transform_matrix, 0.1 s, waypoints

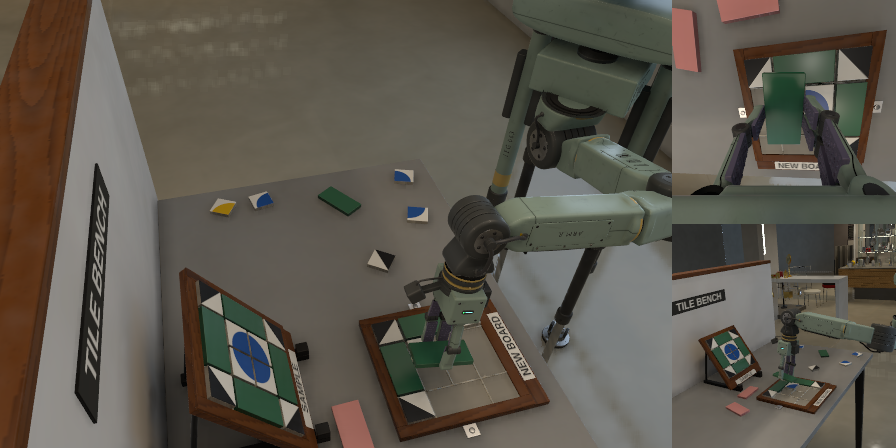R 797 34 105, 17 0 -99, -68 -72 -12, 47. Base. Camera 1327 211 885, -58 -44 -69, -60 80 0
matrix: 0.710 -0.684 0.167 0.797 -0.695 -0.719 0.005 0.034 0.117 -0.119 -0.986 0.105; gripper: 0.047
base: 0.000 0.000 0.000

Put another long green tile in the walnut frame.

matrix: 0.750 -0.661 0.042 0.805 -0.661 -0.750 0.009 0.076 0.026 -0.034 -0.999 0.085; gripper: 0.040
